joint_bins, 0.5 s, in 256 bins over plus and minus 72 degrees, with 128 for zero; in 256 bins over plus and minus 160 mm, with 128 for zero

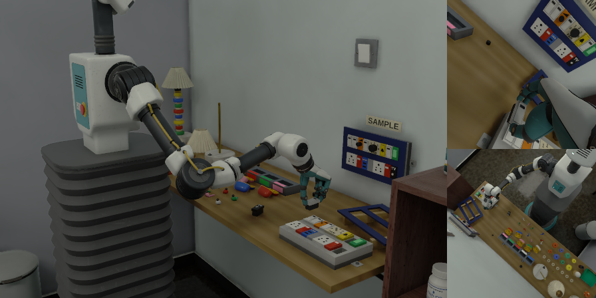R joints 11 40 96 41 -68 -1, 494 -436 99, 0 0 -100, 100 8 0, 43, tips 15 16 124, 24 74 125, 6 75 125, -10 42 56, -22 41 51. Torso joints 437. Base. Camera -529 -1539 682, 51 82 -27, 85 -53 -1

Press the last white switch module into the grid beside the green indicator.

134 146 97 155 141 106 75 128 128 128 128 128 128 128 128 128 128 128 128 128 128 128 128 128 128 128
